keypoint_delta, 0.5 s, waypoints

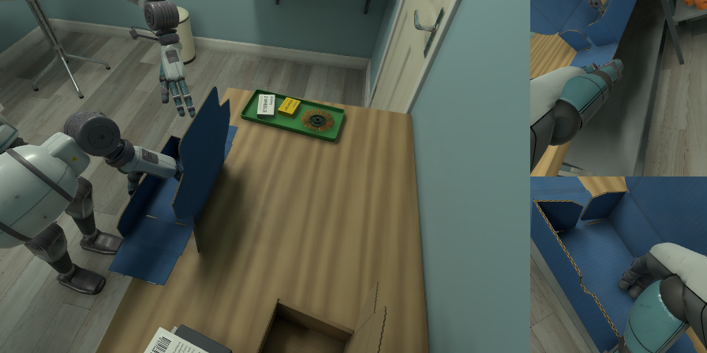R -275 695 502, -17 98 -8, 96 19 22, 99, tips 21 -2 153, 29 119 154, 6 117 154. L -295 708 923, -1 100 5, -40 -5 91, 35, tips 72 -128 92, 38 -177 119, 6 -189 126. Base. Camera 1529, 0 78 63, 100 0 0

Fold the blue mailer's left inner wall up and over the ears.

R502511500496493497485502493t500502500i501495501m500500500 L486511513498503492506499486i500500500m500500500 B500500500
